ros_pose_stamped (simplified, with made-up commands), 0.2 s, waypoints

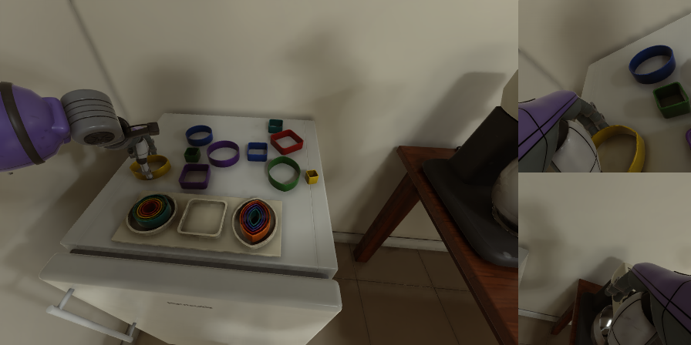R 468 -201 426, 0 0 -100, 100 0 0, 96, tips 15 -12 123, 21 106 124, 4 106 125, -13 107 122. L 425 471 24, 0 0 -100, -74 -67 0, 67, tips 15 -5 124, 24 -87 125, 6 -87 125, -10 -40 66. Base. Head 26 45. Camera 178 35 401, 64 31 -70, 44 -90 0
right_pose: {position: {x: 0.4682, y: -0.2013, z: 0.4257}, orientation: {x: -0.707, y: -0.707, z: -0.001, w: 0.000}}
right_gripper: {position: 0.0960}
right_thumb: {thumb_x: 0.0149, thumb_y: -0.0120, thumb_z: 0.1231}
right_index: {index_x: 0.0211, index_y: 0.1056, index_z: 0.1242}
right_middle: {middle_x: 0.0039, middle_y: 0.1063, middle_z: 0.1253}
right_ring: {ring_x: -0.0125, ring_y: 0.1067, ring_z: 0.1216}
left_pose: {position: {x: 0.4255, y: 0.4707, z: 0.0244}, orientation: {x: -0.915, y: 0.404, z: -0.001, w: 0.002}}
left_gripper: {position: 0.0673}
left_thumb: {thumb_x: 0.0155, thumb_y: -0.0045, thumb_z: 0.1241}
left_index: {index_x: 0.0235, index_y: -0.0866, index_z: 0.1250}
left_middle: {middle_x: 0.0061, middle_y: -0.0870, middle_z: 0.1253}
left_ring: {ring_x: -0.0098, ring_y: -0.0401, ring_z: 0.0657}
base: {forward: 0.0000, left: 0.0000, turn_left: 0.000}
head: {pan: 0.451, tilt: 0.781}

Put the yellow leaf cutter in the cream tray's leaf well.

right_pose: {position: {x: 0.4684, y: -0.2012, z: 0.4252}, orientation: {x: -0.707, y: -0.707, z: 0.000, w: 0.000}}
left_pose: {position: {x: 0.4255, y: 0.4707, z: 0.0304}, orientation: {x: -0.913, y: 0.408, z: 0.000, w: 0.002}}
left_gripper: {position: 0.0524}
left_thumb: {thumb_x: 0.0154, thumb_y: -0.0147, thumb_z: 0.1241}
left_index: {index_x: 0.0235, index_y: -0.0811, index_z: 0.1250}
left_middle: {middle_x: 0.0061, middle_y: -0.0840, middle_z: 0.1247}
left_ring: {ring_x: -0.0098, ring_y: -0.0401, ring_z: 0.0633}
base: {forward: 0.0000, left: 0.0003, turn_left: 0.000}
head: {pan: 0.453, tilt: 0.781}
